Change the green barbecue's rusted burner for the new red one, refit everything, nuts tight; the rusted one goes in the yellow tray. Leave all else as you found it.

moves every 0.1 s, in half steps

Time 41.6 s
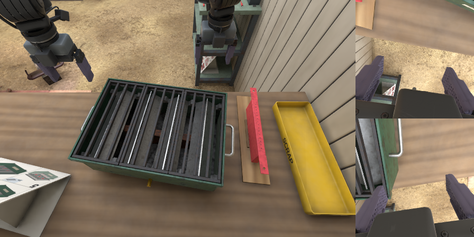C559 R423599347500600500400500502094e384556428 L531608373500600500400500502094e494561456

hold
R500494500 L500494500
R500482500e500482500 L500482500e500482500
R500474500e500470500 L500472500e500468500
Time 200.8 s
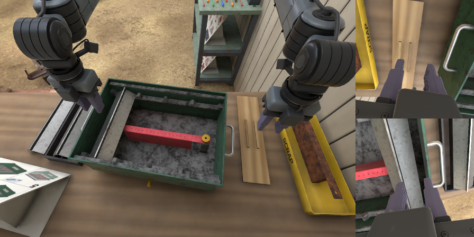C559 R439605324500600499402500519030e453551414 L562607307500600499402500519034e572552397

R394496517502500501500
R392500516
R390502515
R394506515
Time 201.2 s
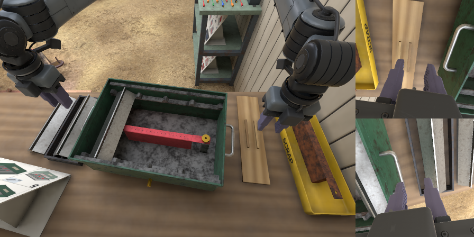C559 R418605328500600500402500519030e462552406 L562607307500600499402500519034e572552397

R413532512
R436564508
R464586504
R487592501
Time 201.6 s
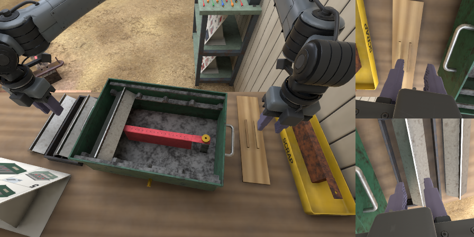C559 R403620330500600500402500519030e459554400 L562607307500600499402500519034e572552397

R497576501
R499552502
R500526500
hold
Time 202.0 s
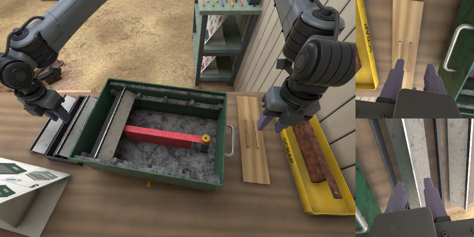C559 R403629330500600500402500519030e456554400 L562607307500600499402500519034e572552397

hold
hold
R501514507
R503528514
R504538521
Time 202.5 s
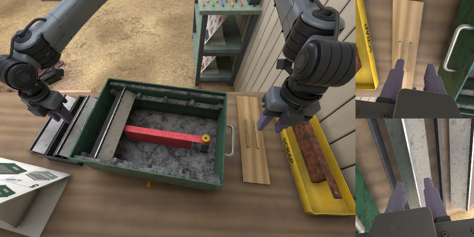C559 R403632332500600500402500519030e456554401 L562607307500600499402500519034e572552397

R506542522
R504540517
R503536510
R501530503
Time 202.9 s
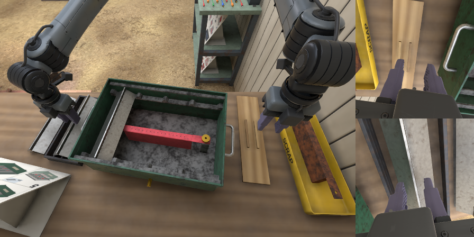C559 R404641335500600500402500519030e455554402 L562607307500600499402500519034e572552397

R500526500500500500470
R500516500
hold
hold
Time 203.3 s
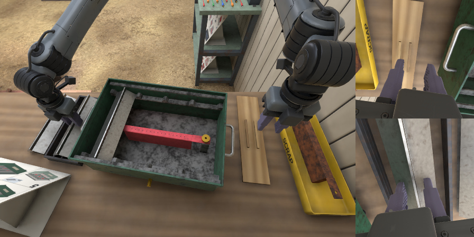C559 R404645335500600500402500519022e454554402 L562607307500600499402500519034e572552397

R500500500
hold
hold
hold
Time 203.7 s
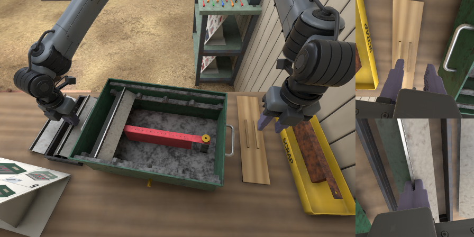C559 R404645335500600500402500519004e454554402 L562607307500600499402500519034e572552397

R500480500
R500456500
R498430499
R498410499
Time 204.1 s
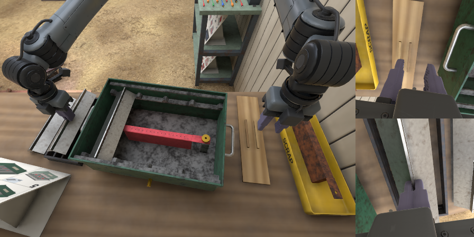C559 R404634335500600500402500519004e457553404 L562607307500600499402500519034e572552397

R500402496
R501400492
R508402486
R522408483
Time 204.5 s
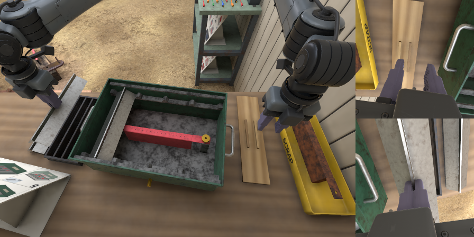C559 R406612333500600500402500519004e463552403 L562607307500600499402500519034e572552397

R551434480e502496520
R581464477e490494539
R593486478e481492542
R597496475e472494536
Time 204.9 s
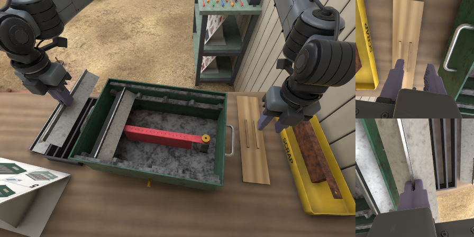C559 R423605329499600500402499519004e461551410 L562607307500600500402500519034e572552397

R599500476
R600500476
R600498476
R600498476
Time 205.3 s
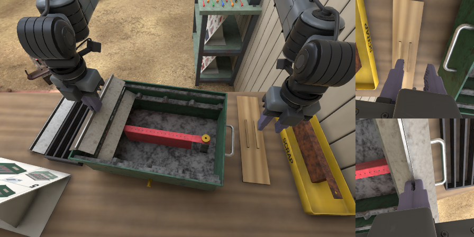C559 R446605324499600500402499519004e450551414 L562607307500600500402500519034e572552397

R598500477
R598500477
R593502478
R584506480
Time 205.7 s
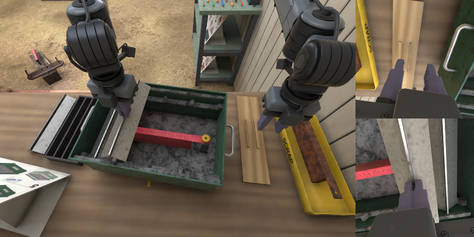C559 R467605319500600500402499519004e443553407 L562607307500600499402500519034e572552397

R555518486
R525526491
R508518497
hold
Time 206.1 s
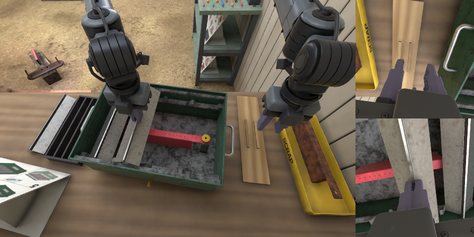C559 R472610318500600500402500519004e442554403 L562607307500600499402500519034e572552397

hold
hold
R500500500493500501500
R501502503488500502500
R499502508
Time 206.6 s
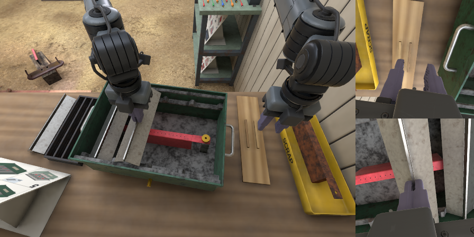C559 R473610318499600497402500519004e438553404 L562607307500600499402500519034e572552397

R501504509
R503512503503500499500
R500520500507500499500
R499524497507500499500
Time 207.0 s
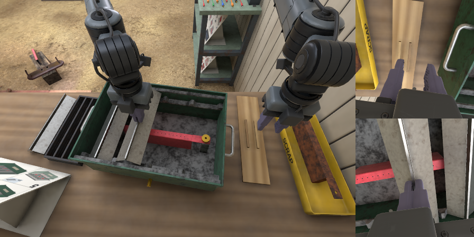C559 R473612319500600497402500518004e440553405 L562607307500600499402500519034e572552397

R501526498504500500500
R499524497
R499520497500500500526
R499514497
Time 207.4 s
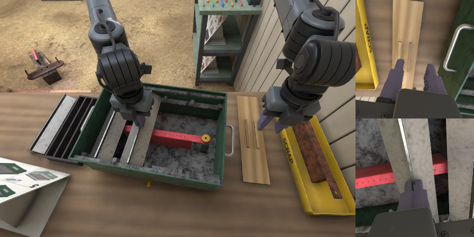C559 R473619319500600500402500518004e441554403 L562607307500600499402500519034e572552397

R501506498
R500502500
hold
hold
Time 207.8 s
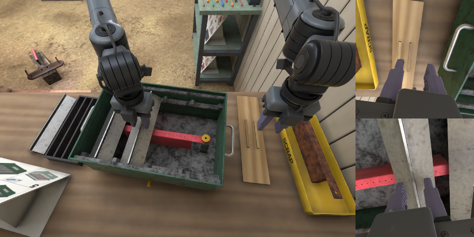C559 R473620318500600500402500519030e441554403 L562607307500600499402500519034e572552397

hold
hold
R500478500
R497456501
R486438503
